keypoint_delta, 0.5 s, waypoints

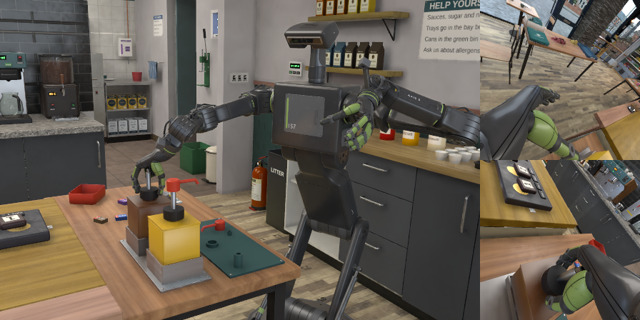R -269 428 1313, 0 100 0, -95 0 30, 59, tips 16 10 125, 24 83 126, 6 83 125, -10 43 56, -22 41 51. L 254 200 1147, -86 45 -25, -37 -21 91, 96, tips 15 12 123, 21 -106 124, 4 -106 125, -13 -107 122, -28 -104 102. Base. Camera 613, 1 24 97, 100 -2 0

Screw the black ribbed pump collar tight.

R499499503490501573509500424t499498500i500502500m500502500r500498508l500499507 L500500501500499500500499500 B500500500
